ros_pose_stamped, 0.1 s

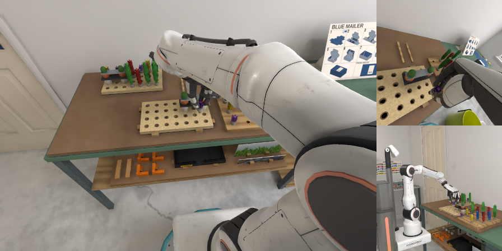R 530 50 163, 0 -1 -100, 65 -76 1, 17, tips 21 47 177, 34 84 178, 9 86 178, -15 60 80, -31 60 72. Base. Camera 18 149 629, 65 -7 -76, -10 -100 0
pose: {position: {x: 0.5304, y: 0.0500, z: 0.1628}, orientation: {x: 0.939, y: 0.344, z: -0.002, w: 0.003}}
gripper: {position: 0.0167}
thumb: {thumb_x: 0.0212, thumb_y: 0.0471, thumb_z: 0.1767}
index: {index_x: 0.0343, index_y: 0.0844, index_z: 0.1782}
middle: {middle_x: 0.0093, middle_y: 0.0859, middle_z: 0.1776}
ring: {ring_x: -0.0145, ring_y: 0.0602, ring_z: 0.0796}
little: {little_x: -0.0314, little_y: 0.0599, little_z: 0.0719}
base: {forward: 0.0000, left: 0.0000, turn_left: 0.000}

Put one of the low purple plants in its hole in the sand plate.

pose: {position: {x: 0.5316, y: 0.0680, z: 0.1302}, orientation: {x: 0.938, y: 0.346, z: -0.001, w: -0.003}}
gripper: {position: 0.0018}
thumb: {thumb_x: 0.0220, thumb_y: 0.0577, thumb_z: 0.1740}
index: {index_x: 0.0331, index_y: 0.0784, index_z: 0.1763}
middle: {middle_x: 0.0090, middle_y: 0.0812, middle_z: 0.1758}
ring: {ring_x: -0.0148, ring_y: 0.0606, ring_z: 0.0794}
little: {little_x: -0.0308, little_y: 0.0598, little_z: 0.0717}
base: {forward: 0.0001, left: 0.0001, turn_left: 0.000}
